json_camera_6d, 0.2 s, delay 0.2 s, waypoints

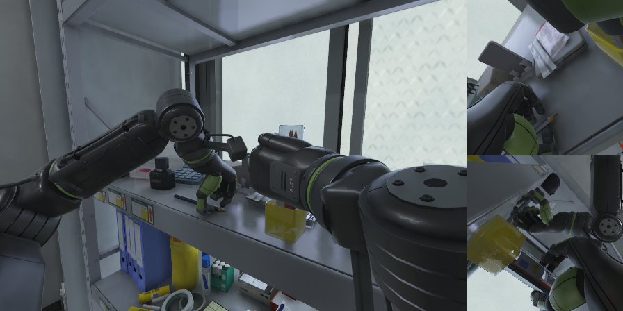R 87 12 325, 39 -21 90, -92 -5 39, 32, tips 16 23 124, 24 69 125, 6 70 125, -10 43 56, -22 42 51. L -39 118 438, -17 95 26, -60 11 -79, 13, tips 18 -27 106, 18 -67 108, 6 -43 74, -10 -40 66, -21 -39 59. Camera 1494, 0 -99 -14
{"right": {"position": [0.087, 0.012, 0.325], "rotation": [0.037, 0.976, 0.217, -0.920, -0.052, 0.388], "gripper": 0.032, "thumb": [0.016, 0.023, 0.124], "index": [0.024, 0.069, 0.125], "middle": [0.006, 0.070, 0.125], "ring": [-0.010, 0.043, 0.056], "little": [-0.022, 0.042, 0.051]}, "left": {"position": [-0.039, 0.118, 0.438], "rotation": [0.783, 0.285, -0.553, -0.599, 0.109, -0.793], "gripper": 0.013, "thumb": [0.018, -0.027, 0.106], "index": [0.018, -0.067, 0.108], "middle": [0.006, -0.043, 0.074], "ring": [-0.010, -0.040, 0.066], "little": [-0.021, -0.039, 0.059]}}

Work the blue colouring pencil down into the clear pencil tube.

{"right": {"position": [0.087, 0.013, 0.325], "rotation": [0.036, 0.976, 0.217, -0.920, -0.052, 0.388], "gripper": 0.018, "thumb": [0.017, 0.034, 0.122], "index": [0.023, 0.064, 0.124], "middle": [0.006, 0.065, 0.123], "ring": [-0.010, 0.043, 0.056], "little": [-0.022, 0.042, 0.051]}, "left": {"position": [-0.040, 0.118, 0.438], "rotation": [0.788, 0.273, -0.552, -0.595, 0.108, -0.796], "gripper": 0.006, "thumb": [0.018, -0.032, 0.106], "index": [0.019, -0.061, 0.108], "middle": [0.006, -0.044, 0.074], "ring": [-0.010, -0.040, 0.066], "little": [-0.021, -0.039, 0.059]}}
